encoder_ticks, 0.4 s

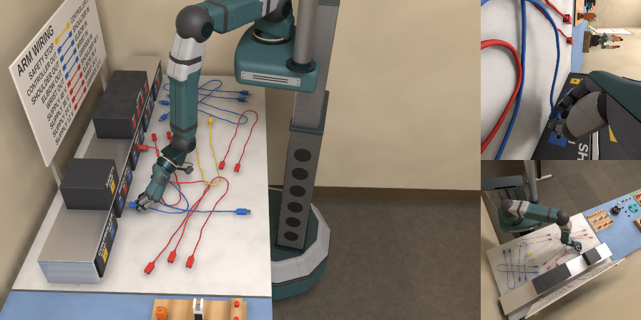R joints -62 76 98 -54 -58, 359 520 831, 70 23 -67, -26 96 6, 2, tips 15 36 123, 16 60 125, 6 45 62. Torso joints 798. Base. Camera -135 1334 1814, 16 -73 -66, -97 -22 1
1342,2917,3160,1432,1386,2,15,36,123,16,60,125,6,45,62,798,0,0,2048

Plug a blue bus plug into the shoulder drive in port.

1345,2916,3152,1446,1387,0,21,66,109,21,29,109,6,45,62,798,0,0,2048
